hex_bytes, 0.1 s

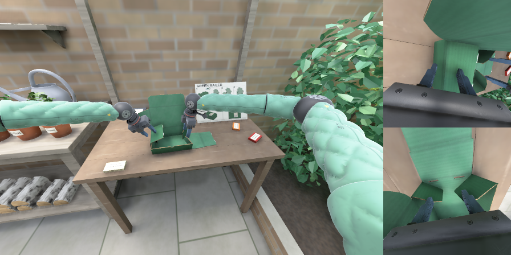R -31 498 667, -19 98 2, 25 7 -97, 69. L -243 481 633, 40 86 31, 90 -43 5, 48. Base. Head -9 34. Camera 1380, 0 57 82, 100 0 0

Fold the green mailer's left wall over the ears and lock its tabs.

8008008008008008006088008008008008008009CE800800800800800
